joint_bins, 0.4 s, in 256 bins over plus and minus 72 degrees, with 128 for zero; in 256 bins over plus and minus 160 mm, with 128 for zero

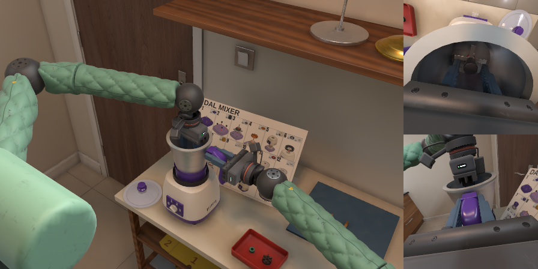R joints 76 40 -83 113 -15 19 -86, 696 112 288, -1 100 1, 100 1 0, 29. L joints 107 50 -102 116 99 -86 -118, 696 203 245, 0 0 -100, 4 100 0, 42. Torso joints 693. Base. Camera -12 -413 1039, 62 50 -61, 63 -78 0

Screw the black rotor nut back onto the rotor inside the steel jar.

128 128 128 128 128 128 128 1 131 128 124 128 130 130 210 97 128 128 128 128
